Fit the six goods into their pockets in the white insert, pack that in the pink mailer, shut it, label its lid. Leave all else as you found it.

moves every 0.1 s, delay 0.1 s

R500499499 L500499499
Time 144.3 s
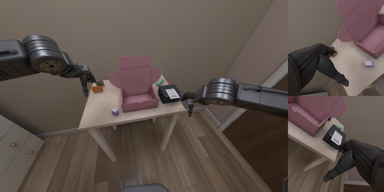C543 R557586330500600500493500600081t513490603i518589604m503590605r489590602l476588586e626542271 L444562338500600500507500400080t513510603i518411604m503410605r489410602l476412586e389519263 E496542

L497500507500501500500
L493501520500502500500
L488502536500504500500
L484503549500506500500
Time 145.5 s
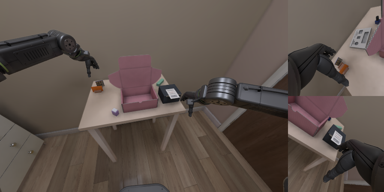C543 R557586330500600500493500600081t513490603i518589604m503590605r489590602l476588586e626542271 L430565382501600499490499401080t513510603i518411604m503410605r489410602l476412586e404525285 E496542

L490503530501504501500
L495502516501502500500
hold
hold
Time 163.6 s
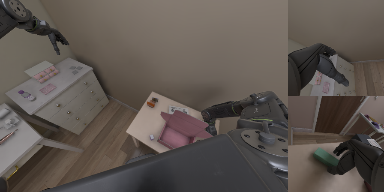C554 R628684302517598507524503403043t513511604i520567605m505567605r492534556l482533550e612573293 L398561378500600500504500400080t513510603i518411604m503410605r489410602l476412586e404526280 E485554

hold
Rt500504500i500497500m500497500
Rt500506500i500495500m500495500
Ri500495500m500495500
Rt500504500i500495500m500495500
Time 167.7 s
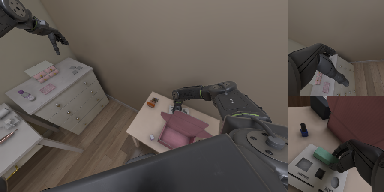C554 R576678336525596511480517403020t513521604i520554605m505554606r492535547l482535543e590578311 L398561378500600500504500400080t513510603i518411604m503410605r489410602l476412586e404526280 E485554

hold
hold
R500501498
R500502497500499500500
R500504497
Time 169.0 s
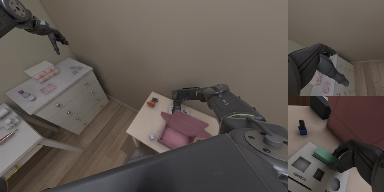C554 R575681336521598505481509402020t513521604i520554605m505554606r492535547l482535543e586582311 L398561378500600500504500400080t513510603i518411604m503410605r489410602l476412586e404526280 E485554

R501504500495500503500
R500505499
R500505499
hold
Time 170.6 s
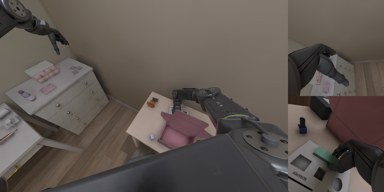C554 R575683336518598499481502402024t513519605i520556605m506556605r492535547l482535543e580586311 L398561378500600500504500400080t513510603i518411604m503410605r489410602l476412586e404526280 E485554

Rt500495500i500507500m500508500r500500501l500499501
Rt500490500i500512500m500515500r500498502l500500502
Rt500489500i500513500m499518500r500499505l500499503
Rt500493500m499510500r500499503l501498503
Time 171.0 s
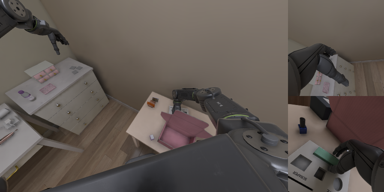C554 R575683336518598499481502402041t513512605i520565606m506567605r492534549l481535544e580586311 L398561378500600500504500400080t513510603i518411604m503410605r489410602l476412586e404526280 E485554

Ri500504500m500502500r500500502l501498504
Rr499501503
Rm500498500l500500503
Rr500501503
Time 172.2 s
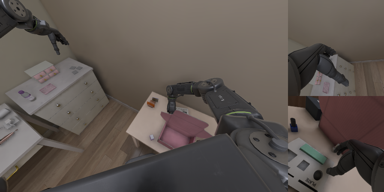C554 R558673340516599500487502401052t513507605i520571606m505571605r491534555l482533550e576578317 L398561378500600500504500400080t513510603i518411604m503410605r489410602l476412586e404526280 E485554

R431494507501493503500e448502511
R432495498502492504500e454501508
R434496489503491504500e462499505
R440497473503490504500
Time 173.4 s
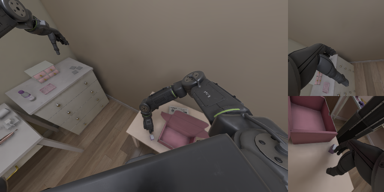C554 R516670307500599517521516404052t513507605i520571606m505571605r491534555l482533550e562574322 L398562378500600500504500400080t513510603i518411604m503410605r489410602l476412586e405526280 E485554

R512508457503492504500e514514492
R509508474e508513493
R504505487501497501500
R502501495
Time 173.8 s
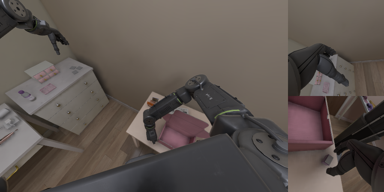C554 R519673294494598520529521407052t513507605i520571606m505571605r491534555l482533550e566577320 L398561378500600500504500400080t513510603i518411604m503410605r489410602l476412586e404526280 E485554

hold
hold
hold
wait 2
R502501500
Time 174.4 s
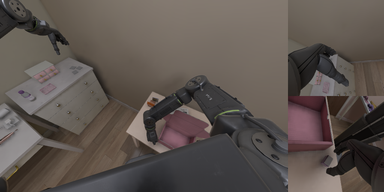C554 R520673293494598520530521407052t513507605i520571606m505571605r491534555l482533550e567578320 L398562378500600500504500400080t513510603i518411604m503410605r489410602l476412586e405526280 E485554

hold
hold
hold
R501507498t500502500i500498500m500498500
R501514497499500501500t500504500i500499500
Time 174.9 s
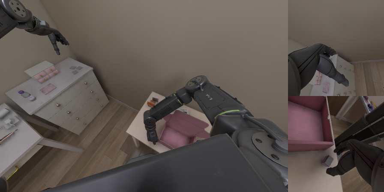C554 R520673294494598520530521407052t513507605i520571606m505571605r491534555l482533550e567578320 L398562378500600500504500400080t513510603i518411604m503410605r489410602l476412586e405526280 E485554

R501520497t500508500i500496500m500496500r500500498l500500499
R501521498t500501500i500499500m500499500r500499500l501500500
R501519499r500500501
R501516499r500500501l500500501
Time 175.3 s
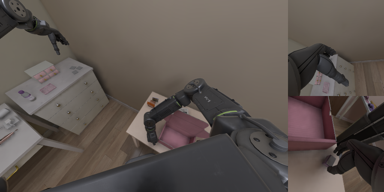C554 R520679293493598519530520407044t513512605i520568606m505568605r492534554l482533550e566582318 L398562378500600500504500400080t513510603i518411604m503410605r489410602l476412586e405526280 E485554

R500510499
hold
hold
R501500499
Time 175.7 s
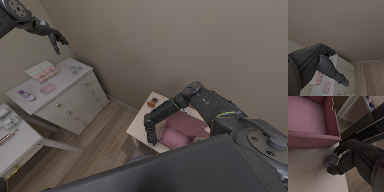C554 R520683293493598519530520407047t513510605i520569606m505569605r492534555l482533550e565584317 L398562378500600500504500400080t513510603i518411604m503410605r489410602l476412586e405526280 E485554

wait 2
Rt500505500i500495500m500495500
hold
Rt500505500i500495500m500495500
Rt500504500i500494500m500495500
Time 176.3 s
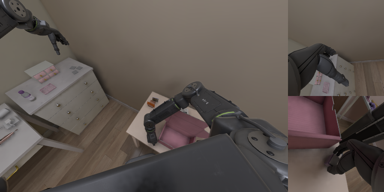C554 R520683293493598519530520407039t513513605i520565606m505565605r492534555l482533550e565584317 L398562378500600500504500400080t513510603i518411604m503410605r489410602l476412586e405526280 E485554

Rt499504500i500494500m500495500
Rt499504500i500494500m500495500
Rt499500500i500499500m500495500
Rt501504499i500497499m500499499
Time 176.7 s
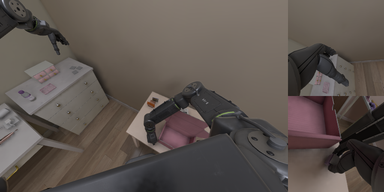C554 R520683293493598519530520407032t512516605i520560606m505560605r492534555l482533550e565584317 L398562378500600500504500400080t513510603i518411604m503410605r489410602l476412586e405526280 E485554

Rt501511498i499495499m500497499r500500498l500500498
Rt502517496i499493498m500495498l501500498
Ri499492498m500494498r500500497
Rt501516497i499491498m500492498l501500498
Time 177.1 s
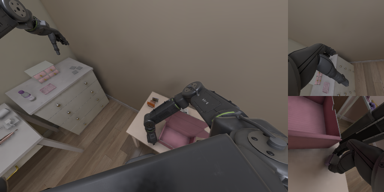C554 R520683293493598519530520407030t513517604i520559605m505560605r492534554l482533549e565584317 L398562378500600500504500400080t513510603i518411604m503410605r489410602l476412586e405526280 E485554

Rr500500498
Rr500500498l500500498
Rr500500498l500500498
hold
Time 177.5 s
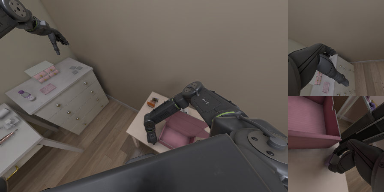C554 R520683293493598519530520407029t513517605i520559605m505559605r492534551l482533546e565584317 L398562378500600500504500400080t513510603i518411604m503410605r489410602l476412586e405526280 E485554

R500498500r500500498l500501498
R498488505501504500500
R495476512501509501500
R492468521502515502500r500501498l500501498
R490467527502520503500
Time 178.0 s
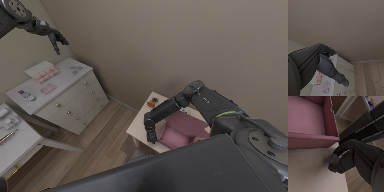C554 R519680295494598520526521406029t513517605i520559605m505559605r492534549l482534544e566582318 L398562378500600500504500400080t513510603i518411604m503410605r489410602l476412586e405526280 E485554

R488469531503523503500e515479507
R488471533503524503500e514481505
R491474535503525503500t502516496r500501500e514482504
R495476536502525503500
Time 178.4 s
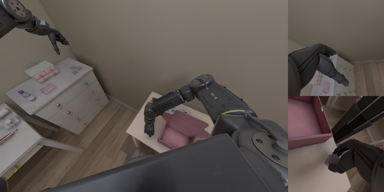C554 R516669305496597524502524403029t513517605i520559605m505559605r492535547l482535543e572575320 L398561378500600500504500400080t513510603i518411604m503410605r489410602l476412586e405526280 E485554

R500478537502525503500
R506479539502524503500
R512481540503524503500
R516483542502524503500
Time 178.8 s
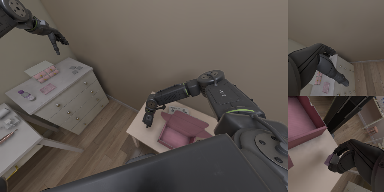C554 R515662317501596527473526407029t513518604i520559606m505559605r492535547l482535543e578570320 L398561378500600500504500400080t513510603i518411604m503410605r489410602l476412586e405526280 E485554

R522485543502525502500
R527487543501525502500
R533490540501525502500e524491491
R537494535501524502500
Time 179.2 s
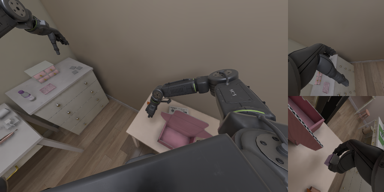C554 R522656332506596528448527419029t513518604i520559606m505559605r492535547l482535543e586567318 L398561378500600500504500400080t513510603i518411604m503410605r489410602l476412586e404526280 E485554

R541497529501524502500
R543500523501524503500
R546504517501525503500
R548507511500525503500
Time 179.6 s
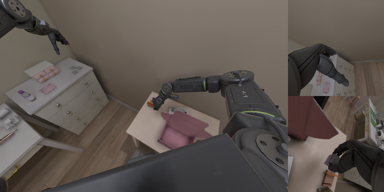C554 R536655343511596526424525440029t513518604i520559606m505559605r492535547l482535543e598565311 L398561378500600500504500400080t513510603i518411604m503410605r489410602l476412586e404526280 E485554

R550509507500525504500e527499479
R551511504500524504500
R552512501500524504500
R553514498500524504500
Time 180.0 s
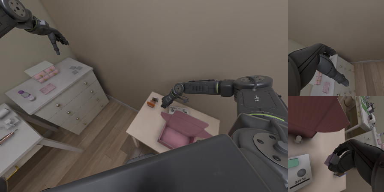C554 R553658346514597522409521464029t513518604i520559606m505559605r492535547l482535543e607565303 L398561378500600500504500400080t513510603i518411604m503410605r489410602l476412586e404526280 E485554

R554515496500524504500
R555516494500524505500
R556517494500524505500t501515497m500492497r499501499
R556518494500524504500
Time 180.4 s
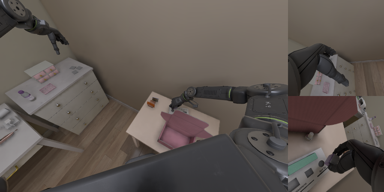C554 R571664345514598517402515491029t513518604i520559606m505559605r492535547l482535543e614566295 L398561378500600500504500400080t513510603i518411604m503410605r489410602l476412586e404526280 E485554

R555520494500524504500
R551522494500523504500
R540522495501518503500
R527521496501512502500
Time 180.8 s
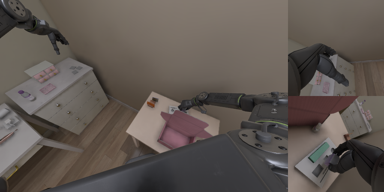C554 R587670344513598513402511514029t513517605i520559605m506559605r491536547l482535543e617568290 L398561378500600500504500400080t513510603i518411604m503410605r489410602l476412586e404526280 E485554

R514515497500507500500
R506508497500503500500
R501502498
hold
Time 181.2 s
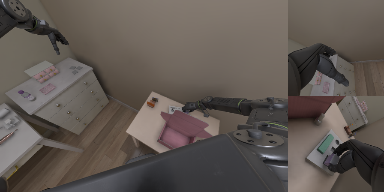C554 R594676343513598512404509525029t513517605i520559605m506559605r491536547l482535543e616572288 L398561378500600500504500400080t513510603i518411604m503410605r489410602l476412586e404526280 E485554

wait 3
R499499499
R498498499
hold
hold
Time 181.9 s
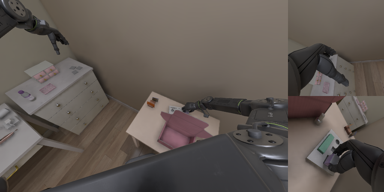C554 R594676343512598512404509525029t513517605i520559605m506559605r491536547l482535543e616572288 L398561378500600500504500400080t513510603i518411604m503410605r489410602l476412586e404526280 E485554

hold
R499499499
R498501500499499501500
R498503501498498502500e494510502
R498504501
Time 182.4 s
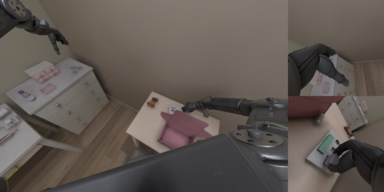C554 R593676343512599512404509525029t513517605i520559605m506559605r491536547l482535543e616573288 L398561378500600500504500400080t513510603i518411604m503410605r489410602l476412586e404526280 E485554

R499504500
R500503497
R502502496499500499500e499506497
R501502497496500498500e496507501
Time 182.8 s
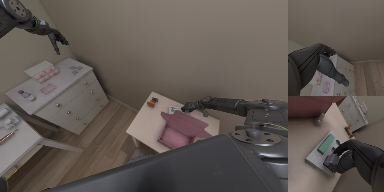C554 R593678343510599510403508523029t513517605i520559605m506559605r491536547l482535543e615576288 L398561378500600500504500400080t513510603i518411604m503410605r489410602l476412586e404526280 E485554

R500503500492500496500
R498504503490500495500
R498505504489500494500
R498505503491500495500
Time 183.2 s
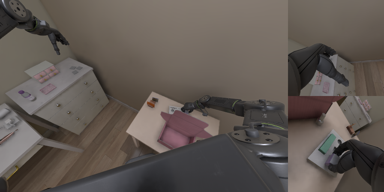C554 R593679343514599502403514522029t513517605i520559605m506559605r491536547l482535543e612578291 L398562378500600500504500400080t513510603i518411604m503410605r489410602l476412586e404526280 E485554

R498505502494500496500
R499505500
R499505499
hold
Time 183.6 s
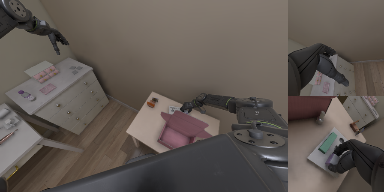C554 R593681344518598495404519521029t513517605i520559605m506559605r491536547l482535543e609580293 L398562378500600500504500400080t513510603i518411604m503410605r489410602l476412586e404526280 E485554

hold
hold
hold
hold
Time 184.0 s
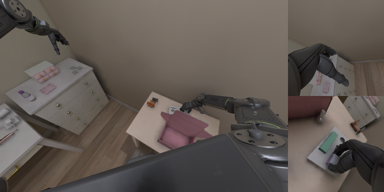C554 R593682344519598495404519521029t513517605i520559605m506559605r491536547l482535543e608580293 L398562378500600500504500400080t513510603i518411604m503410605r489410602l476412586e404526280 E485554

R502499501500503500500
R504499504500505500500
R505499506500508500500
R506499506500508500500
R506499507500509500500
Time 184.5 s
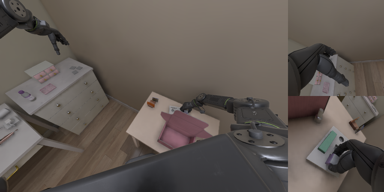C554 R594682345518598494405519526029t513517605i520559605m506559605r491536547l482535543e608581294 L398562378500600500504500400080t513510603i518411604m503410605r489410602l476412586e404526280 E485554

R506499507500509500500
R506499507500509500500i500493498m499492497
R505499506500508500500
R503499504
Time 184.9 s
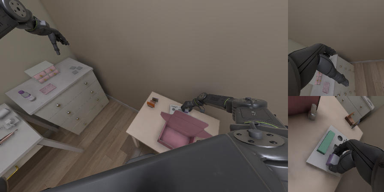C554 R596682347517598492408519535029t511517604i520558605m506559605r491536547l482535543e607581294 L398562378500600500504500400080t513510603i518411604m503410605r489410602l476412586e404526280 E485554

hold
Rt505516497
R500499499501501499500
hold
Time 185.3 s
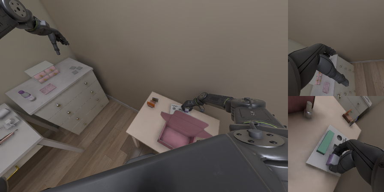C554 R597682349517598491410519539029t511517604i521558605m506560605r491536547l482535543e607582294 L398562378500600500504500400080t513510603i518411604m503410605r489410602l476412586e404526280 E485554

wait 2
Rt506516496
Rt503508499i499497500m499495499
Rt499500500i500499500m500499500
Rt500499500i500501500m500501500
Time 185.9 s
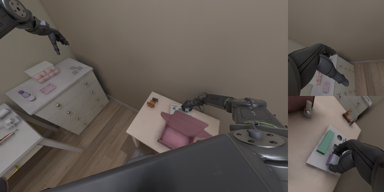C554 R597682349517598491410519539030t511517605i521559606m506560605r491536547l482535543e607581294 L398562378500600500504500400080t513510603i518411604m503410605r489410602l476412586e404526280 E485554

Rt500499500i500502500m500502500
Rt501498500i500502500m500502500
Rt501498500i500503500m500503500
Rt501497500i500503500m500503500
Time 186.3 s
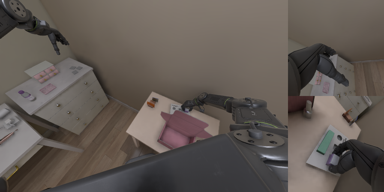C554 R597682349517598491410519540034t511515605i521560606m506562605r491536547l482535543e607582294 L398562378500600500504500400080t513510603i518411604m503410605r489410602l476412586e404526280 E485554

Rt501499500i500504500m500502500r500500501l501498502
R499499499i499502500r500498505l500499504
Rr500499504l500499503
Rt501501500r500499506l500501504
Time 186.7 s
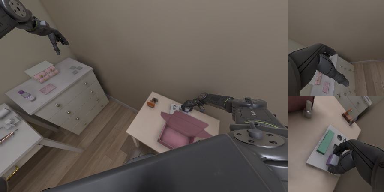C554 R597682349517598491410519540039t512513605i521564606m506565605r491535548l482533544e607582294 L398562378500600500504500400080t513510603i518411604m503410605r489410602l476412586e404526280 E485554

Rl501499504
R500492499r500499503
R500480499
R493471493499499501500r500500501
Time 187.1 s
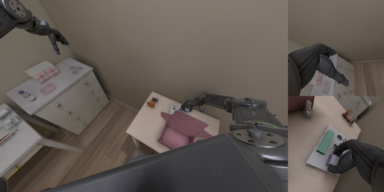C554 R597682349517598491410519540038t513514605i520564606m506565605r491534554l482533549e607581294 L398562378500600500504500400080t513510603i518411604m503410605r489410602l476412586e404526280 E485554

R481467481499497501500
R468471469498495502500
R459480460497493504500
R453487456494492508500e510485493
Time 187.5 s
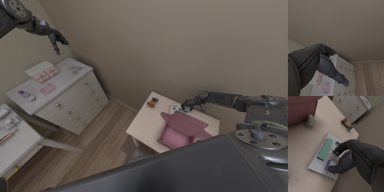C554 R590671343517598491409519536038t513514605i520564606m506565605r491534555l482532550e616570289 L398562378500600500504500400080t513510603i518411604m503410605r489410602l476412586e404526280 E485554

R449490456491491512500
R448490458489490514500
R447489459488490515500
R452494464490491514500
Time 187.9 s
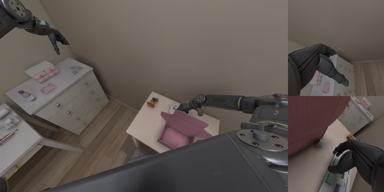C554 R576668330508598484404512527038t513514605i520564606m506565605r491534555l482532550e618568289 L398561378500600500504500400080t513510603i518411604m503410605r489410602l476412586e404526281 E485554

R462502471492493511500
R474507481495496508500
R486507489497498504500
hold
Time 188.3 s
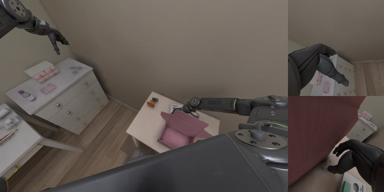C554 R562668320497597475402501518038t513514605i520564606m506565605r491534555l482532550e616571289 L398561378500600500504500400080t513510603i518411604m503410605r489410602l476412586e404526280 E485554

hold
hold
R500499499
R500500499t500503500i500496500m500497500
R500507499i499498500m499498500
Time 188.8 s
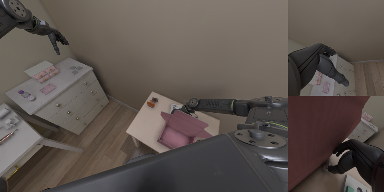C554 R560669319495596474401500517038t513514605i520564606m506565605r491534555l482532550e615573289 L398561378500600500504500400080t513510603i518411604m503410605r489410602l476412586e404526280 E485554

R499514499t500508499i499496499m499496499r500500499l500501499
R499520499t500501500i500499500m500499500r500499500l500501500
R499521499t500505499i500496499m500497499
R500519499t500499500i500499500m500499500r500500501l500500501
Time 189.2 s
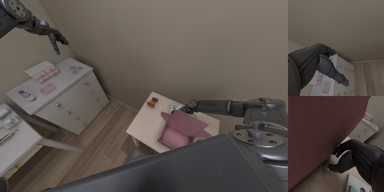C554 R560675319495596474401500517029t513519604i520560605m505561605r491533555l482533549e613577290 L398561378500600500504500400080t513510603i518411604m503410605r489410602l476412586e404526280 E485554

R500516499501500500500t500504500i500499500m500498500e491510504
R500510499t500498501i500501501m500500501
hold
Rt500498500i500501500
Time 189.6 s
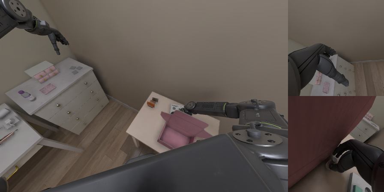C554 R560679319495597474401499517027t513520605i520560606m505560605r491534556l482533550e611579290 L398562378500600500504500400080t513510603i518411604m503410605r489410602l476412586e404526280 E485554

hold
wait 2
Rt500505500i500495500m500494500
hold
Rt500505500i500495500m500494500
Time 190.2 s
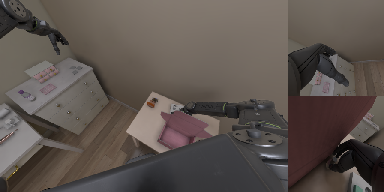C554 R560679319495597475401500517024t513521605i520558605m505557606r491534556l482533550e611580291 L398562378500600500504500400080t513510603i518411604m503410605r489410602l476412586e404526280 E485554

Rt500504500i500495500m500494500
Rt500504500i500495500m500494500
Rt500504500i500495500m500494500
Rt500505500i500495500m500494500
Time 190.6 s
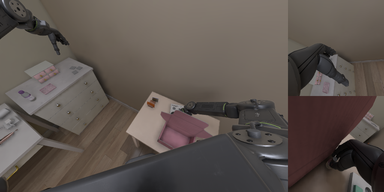C554 R560679319495597475401500517012t513526605i520551605m505550606r491534556l482533550e611580291 L398562378500600500504500400080t513510603i518411604m503410605r489410602l476412586e404526280 E485554

Rt499500500i500495500m500499499
Ri500494500
Ri500494500
Rt500507498i500498499m500496499
